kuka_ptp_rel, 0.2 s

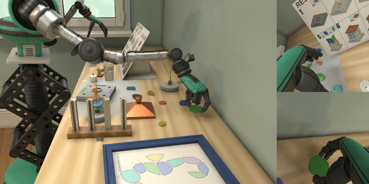R joints 51 33 -2 44 0 -65 44, 596 -600 837, 0 0 -100, 48 -88 0, 44, tips 15 17 124, 23 76 125, 6 77 125, -9 41 60, -21 40 54. L joints 7 40 10 144 40 -105 27, 378 268 990, -5 0 -100, -100 0 5, 96, tips 15 12 123, 21 -106 124, 4 -106 125, -13 -107 122, -28 -104 102. Torso joints 272. Base. Camera 80 -1322 1268, 32 86 -40, 94 -35 0

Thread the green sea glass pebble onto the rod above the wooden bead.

R: PTP_REL {A1 -1.16, A2 1.43, A3 1.16, A4 7.62, A5 2.61, A6 -5.40, A7 -4.20}
R: GRIP(29.6)
